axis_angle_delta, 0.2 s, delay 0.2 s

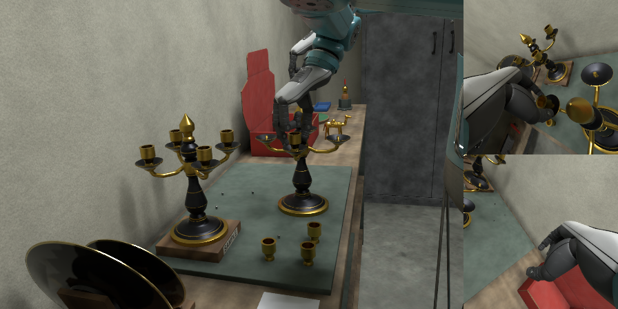R 470 -302 263, 0 0 -100, 95 32 0, 28, tips 15 17 124, 15 76 125, 6 44 74. L 435 64 200, 0 0 -100, -64 -76 0, 17, tips 15 -24 124, 15 -70 126, 7 -43 73. Camera 288 810 408, 34 -89 -30, -94 -33 -8

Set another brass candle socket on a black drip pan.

right position: 0.0 0.0 0.0; thumb: 0.0 0.0 0.0; index: 0.0 0.1 0.0; middle: 0.0 0.0 0.0
left position: 0.0 -0.1 0.0; rotation: -0.20 0.01 -0.98 2.6; gripper: 1.0; thumb: 0.0 -0.3 -0.1; index: 0.1 0.7 0.0; middle: 0.0 0.0 0.0
